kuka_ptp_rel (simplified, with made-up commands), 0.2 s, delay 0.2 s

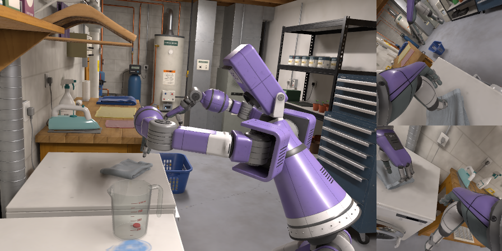R joints 127 37 -80 78 -97 67 -167, 659 -125 142, 0 0 -100, 87 50 0, 96, tips 15 -12 123, 21 103 125, 3 107 125, -13 107 122. L joints 128 38 -92 82 96 -54 -20, 637 99 78, 14 9 -99, -49 87 2, 40, tips 15 -19 125, 21 -75 125, 4 -74 125, -12 -75 122. Torso joints 330. Camera -287 1170 529, 54 -82 -21, -83 -56 7

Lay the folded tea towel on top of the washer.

L: PTP_REL {A1 0.93, A2 0.60, A3 -0.84, A4 0.86, A5 -3.29, A6 -0.43, A7 8.13}
L: GRIP(40.2)
